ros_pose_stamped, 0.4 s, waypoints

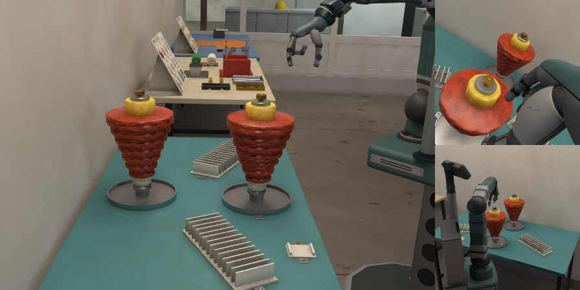R 238 434 427, -18 18 -97, 70 72 0, 39, tips 15 10 124, 15 84 125, 6 44 74. Base. Camera -693 1650 665, 69 -65 -31, -68 -73 2
pose: {position: {x: 0.2384, y: 0.4340, z: 0.4267}, orientation: {x: -0.373, y: -0.919, z: -0.048, w: 0.118}}
gripper: {position: 0.0393}
thumb: {thumb_x: 0.0149, thumb_y: 0.0096, thumb_z: 0.1243}
index: {index_x: 0.0153, index_y: 0.0840, index_z: 0.1255}
middle: {middle_x: 0.0060, middle_y: 0.0437, middle_z: 0.0741}
base: {forward: 0.0000, left: 0.0000, turn_left: 0.000}

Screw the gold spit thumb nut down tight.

finished: true
